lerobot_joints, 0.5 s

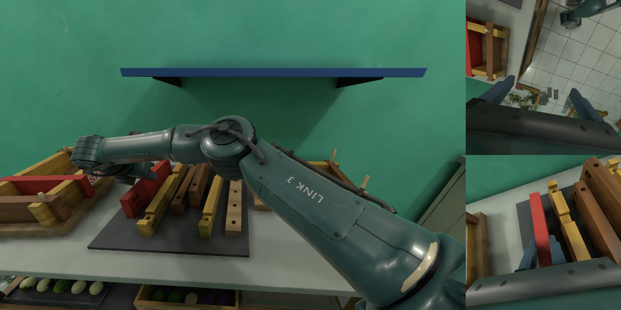R joints 104 -15 -113 48 -104 82 96, 629 45 926, 58 -33 -75, -51 -86 -1, 24. L joints 156 56 -129 76 -61 116 -95, 400 422 1156, 0 -1 -100, -94 34 0, 110. Torso joints 283. Base. Camera 113 -36 1239, 81 -34 -47, -39 -92 0
{"right_j1.pos": 104.1, "right_j2.pos": -15.5, "right_j3.pos": -113.1, "right_j4.pos": 48.0, "right_j5.pos": -103.8, "right_j6.pos": 81.5, "right_j7.pos": 95.8, "right_grip.pos": 22, "left_j1.pos": 155.8, "left_j2.pos": 55.5, "left_j3.pos": -129.2, "left_j4.pos": 76.4, "left_j5.pos": -61.3, "left_j6.pos": 115.6, "left_j7.pos": -94.5, "left_grip.pos": 100, "t1.pos": 283.2, "forward.pos": 0.0, "left.pos": 0.0, "turn_left.pos": 0.0}

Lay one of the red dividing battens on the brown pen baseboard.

{"right_j1.pos": 106.3, "right_j2.pos": -15.3, "right_j3.pos": -111.7, "right_j4.pos": 47.5, "right_j5.pos": -102.7, "right_j6.pos": 83.0, "right_j7.pos": 93.9, "right_grip.pos": 0, "left_j1.pos": 155.8, "left_j2.pos": 55.6, "left_j3.pos": -129.2, "left_j4.pos": 76.5, "left_j5.pos": -61.3, "left_j6.pos": 115.6, "left_j7.pos": -94.5, "left_grip.pos": 100, "t1.pos": 283.3, "forward.pos": 0.0, "left.pos": 0.0, "turn_left.pos": 0.0}
